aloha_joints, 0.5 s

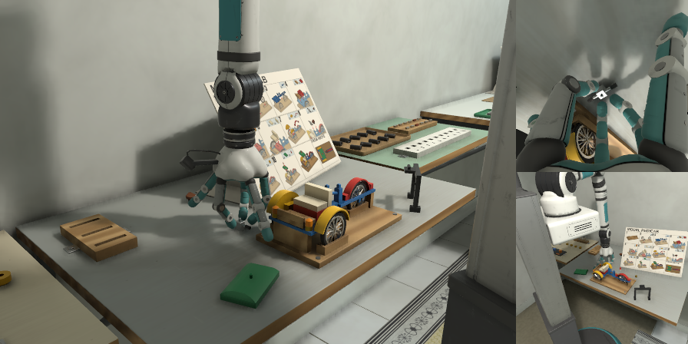R joints -34 78 101 3 2 101, 395 230 25, 0 0 -100, 35 -94 0, 27, tips 0 -22 147, 109 -35 133, 13 17 147, -12 17 147, -111 -36 131. Torso joints 976. Base. Camera -358 525 388, 87 -38 -31, -41 -91 0
[-0.599, 1.355, 1.757, 0.056, 0.027, 1.756, 0.17, 0.000, -0.022, 0.147, 0.109, -0.035, 0.133, 0.013, 0.017, 0.147, -0.012, 0.017, 0.147, -0.111, -0.036, 0.131, 0.976, 0.000, 0.000, 0.000]

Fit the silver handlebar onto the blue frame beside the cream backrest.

[-0.598, 1.363, 1.752, 0.057, 0.024, 1.754, 0.10, 0.000, -0.016, 0.147, 0.113, -0.036, 0.129, 0.010, 0.013, 0.147, -0.009, 0.012, 0.147, -0.113, -0.037, 0.129, 0.976, 0.000, 0.000, 0.000]
